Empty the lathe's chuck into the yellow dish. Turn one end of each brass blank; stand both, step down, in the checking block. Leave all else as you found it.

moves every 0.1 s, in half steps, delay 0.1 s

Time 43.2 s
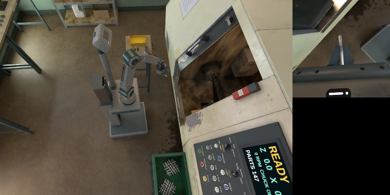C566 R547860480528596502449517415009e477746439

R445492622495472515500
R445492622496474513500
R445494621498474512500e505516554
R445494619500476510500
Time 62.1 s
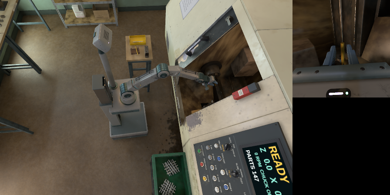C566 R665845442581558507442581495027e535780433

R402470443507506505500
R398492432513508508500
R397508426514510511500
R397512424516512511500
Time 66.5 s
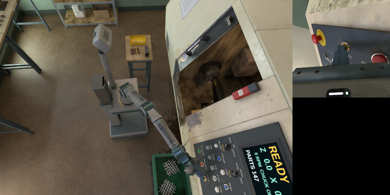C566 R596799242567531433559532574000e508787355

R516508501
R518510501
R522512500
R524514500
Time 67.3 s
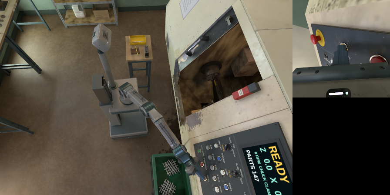C566 R597799242566531432560533573000e510789355

hold
hold
R503502507502498500500
R481490517
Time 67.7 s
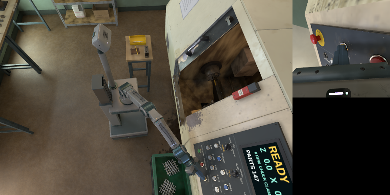C566 R597799242567531432559533573000e509787355

R463474549503496505500
R454458579507494509500
R467454600510494514500
R486464609511492518500
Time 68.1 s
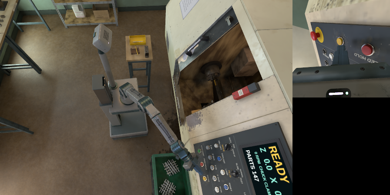C566 R591793254568536436555533576000e501770366

R502468620513492520500
R505466625513492520540
R507466625513492520540
R509468625513490520540
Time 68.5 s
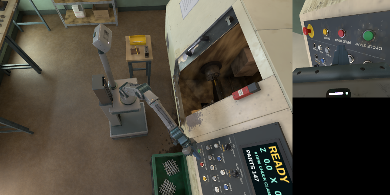C566 R591786279565550443546534582021e499758384

R511468626513490520510
R513468628515490521500
R512468630515490521500
R511466628513490520500
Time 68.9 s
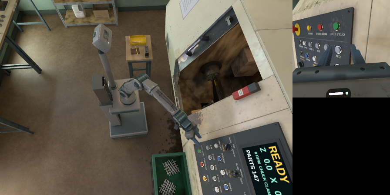C566 R592781302562562451537533587046e497753394

R511466628513490520500
R511468628513490520500
R511470628513490518500
R509468629513490518500
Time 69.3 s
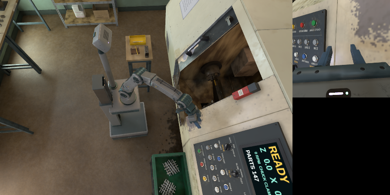C566 R594773332554576462524529593046e494750405

R507468629511490516500
R505472629511490516500
R503472628512490514500
R503474628512490512500
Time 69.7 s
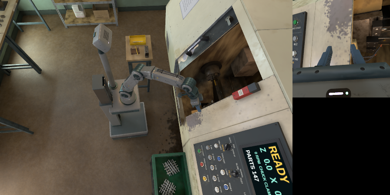C566 R595767358547584472515524596046e494749411

R501474628511490508500
R498476630511490508500
R496476631511490506500
R496480629510490504500
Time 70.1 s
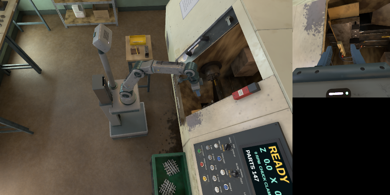C566 R594762382543588480508518598046e493748415

R492482629508492499500
R488482630509492497500
R486484630509492493500
R486488628510492491500
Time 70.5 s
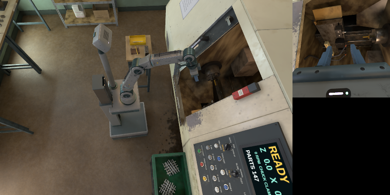C566 R592757412544589489501511599046e488747422

R483492627510492488500
R479494626509492483500
R473496625508494479500
R471498625506496475500
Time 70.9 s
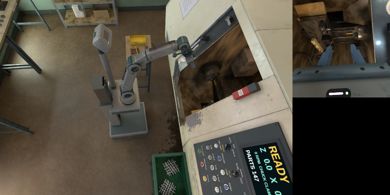C566 R589756436552586496497506600046e481745424

R471500625506494475500
R471502623506494475500
R479504612506494477500
R490508598506496479500
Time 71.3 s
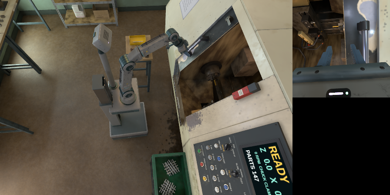C566 R581756465568574502494502600046e469743424

R518516572505498485500
R543526548504498490500
R560534526
R565534511500498498500
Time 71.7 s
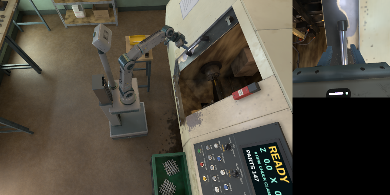C566 R586760478574566506492500600046e473744428

R560528504
R548524502500500500460
R528514501500500500460
R508504499500500498460
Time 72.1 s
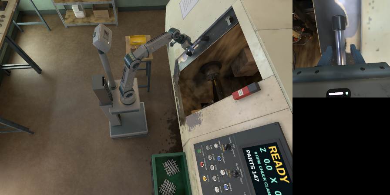C566 R597766480574566506492500600029e481745431

R500500502500500498478
hold
hold
R502500478
R504500450
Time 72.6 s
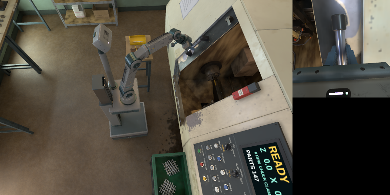C566 R598766479575566506492499600022e480745430

R508500408
R509500364
R511500325
R513500303496506501500
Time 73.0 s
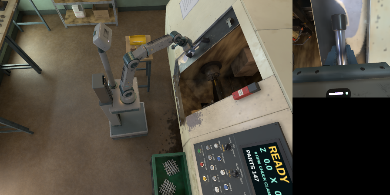C566 R599766470575565509489498599022e475744425

R514500298
R513500303
R513500316
R510500331
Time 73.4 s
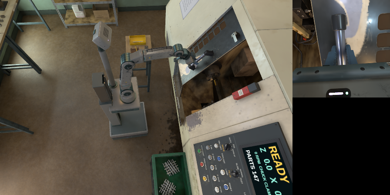C566 R601766436575566509490498599022e472743420

R509500349
R509500366
R509500366
R509500351
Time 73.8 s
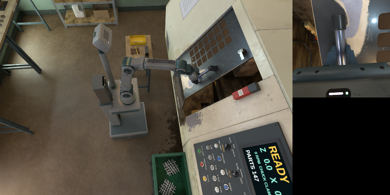C566 R604766409575566509490498600022e476744418

R510500347
R510500358
R508500384494506499500
R505500410
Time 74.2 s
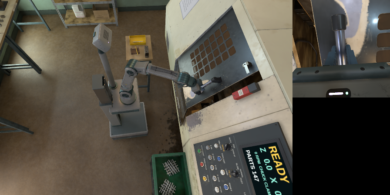C566 R606766384575566509490498599022e484746413

R504500428
R505500434
R504500440
R503500446
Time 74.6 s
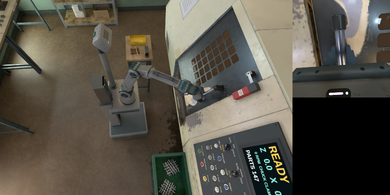C566 R606766374575566508491498600022e488747410

R503500456
R502500462
R502500462
R503500460
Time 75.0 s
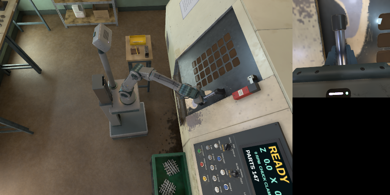C566 R607766368575566508491498600022e491748408

R503500458
R503500458
R502500464
hold
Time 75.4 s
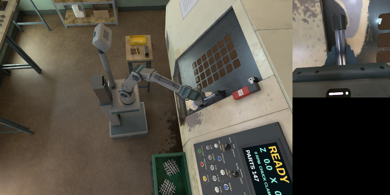C566 R607766366574566509490498600022e493749406

R504500464
R504500464
R504500466496504499524
R502500478
R502500490
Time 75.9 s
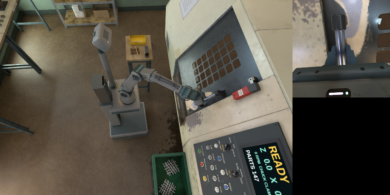C566 R607766364575566507491499600039e493749406

R499500518
R497498520
R482490509
R459478501
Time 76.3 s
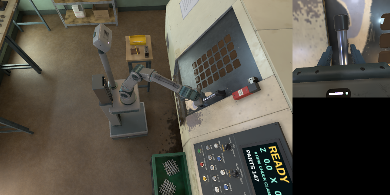C566 R607766365575566506492500600046e490748408

R433468491
R419470476498500498500
R429490449499504496500
R448512424497506493460
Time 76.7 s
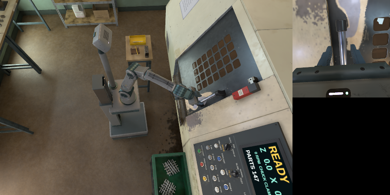C566 R595761363575566506492500600046e482746409

R470536402495508491460
R484548392493508491460
R488554389493510491483
R490554389496510489500
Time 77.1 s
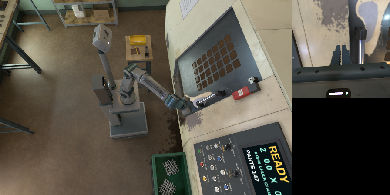C566 R587768342580560499498504600002e482746405

R488552389496510489500
R488552389494510489500
R488554389494510489500
R488554389494508489500
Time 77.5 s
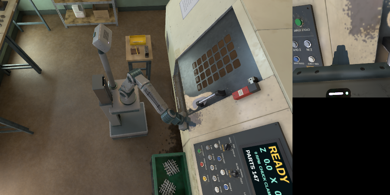C566 R586779319584553492505507600000e488750395

R488552389494508489500e536532441
R492552393493510491500
R497548408495508491500
R504540426495506493500
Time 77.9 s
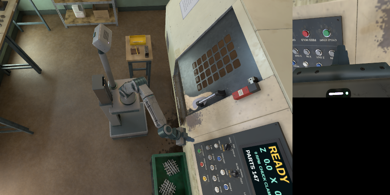C566 R584788298587547485511510599000e493755386

R515532446497504495500
R526524466
R532522479498502498500
R533520485
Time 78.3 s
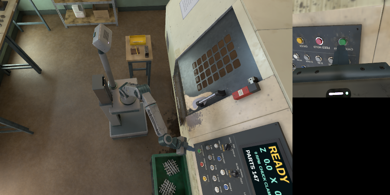C566 R587795286588544482514511598000e498762376

R530514493
R525510496
R518506499
R514508500
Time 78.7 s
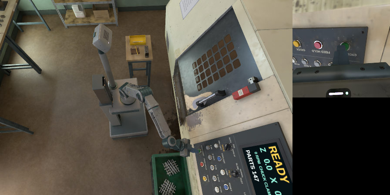C566 R593799284588543481515512598000e502766373

R512506502
R514506502
R518510501
R520510501
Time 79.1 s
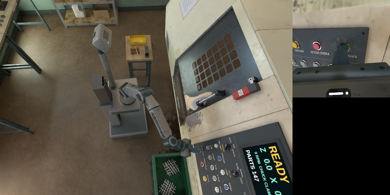C566 R595800284588543481516512598000e503766373

R524512502
R526512502
hold
R524512500
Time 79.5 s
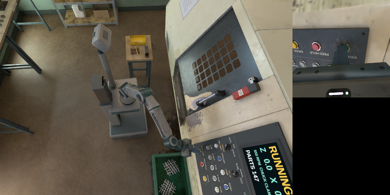C566 R595800284588543481516512598000e503767373

R526512502
hold
hold
R513506506
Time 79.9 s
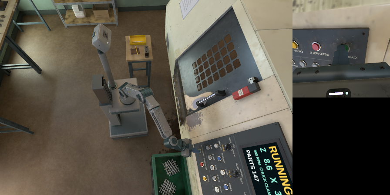C566 R595800284588543480516512598000e504767373

R492494513
R468472531
R452446555
R453424571
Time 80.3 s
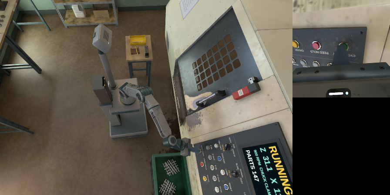C566 R592796288588543481515512598000e498760379

R470418580502500500500
R489416589
R494414592500500500540
R494412592500502500540
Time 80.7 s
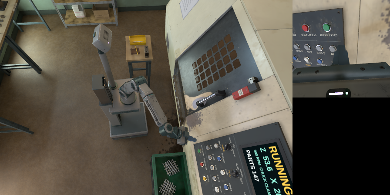C566 R587782303588543481515511598000e491752390

R496414593500500500531
R500414595
R500414595
R498412595502500498500
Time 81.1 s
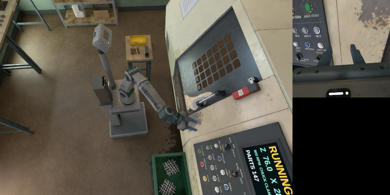C566 R585762325588543481516512598046e478745406

R498414595
R500418593
R501422589500498500500
R499434575
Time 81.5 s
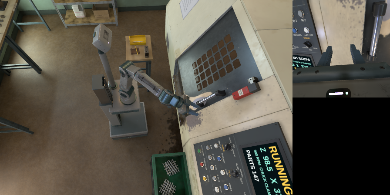C566 R585744345588543481516511598046e469743413

R499450555
R499472530
R500490512
hold
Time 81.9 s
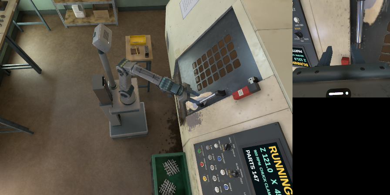C566 R584735355588543481515512598046e467743414

hold
hold
hold
hold
